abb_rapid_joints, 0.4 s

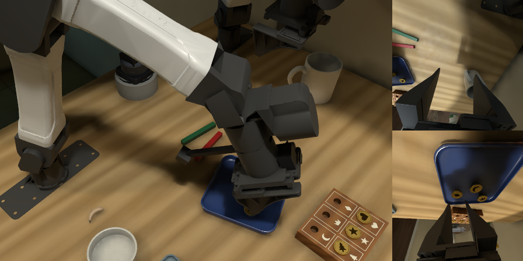R joints 26 15 105 34 91 0, 414 -127 47, 38 18 -91, -44 90 -1, 33. L joints 32 4 93 85 91 32, 254 155 154, -2 4 -100, 1 100 4, 75. Camera 555 -460 582, -43 54 -72, 78 63 0
T_ROB_R: MoveAbsJ [26.3,15.1,105.5,34.3,90.6,-0.1], vmax, fine, tool0;
T_ROB_R: g_MoveTo 32.8;
T_ROB_L: MoveAbsJ [32.3,3.8,93.4,84.9,91.4,31.9], vmax, fine, tool0;
T_ROB_L: g_MoveTo 75.0;

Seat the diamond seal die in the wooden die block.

T_ROB_R: MoveAbsJ [26.5,14.8,108.2,31.9,90.6,0.1], vmax, fine, tool0;
T_ROB_R: g_MoveTo 33.0;
